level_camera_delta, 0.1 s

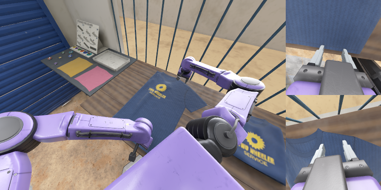R 341 582 621, 17 96 24, 82 0 -57, 60. L -6 584 121, 0 100 0, 82 0 -57, 60. Base. Head -35 52. Camera 636, 0 79 62, 100 0 0

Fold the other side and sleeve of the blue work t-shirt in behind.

R505522497500500500500 L505523496500500500501 B500500500
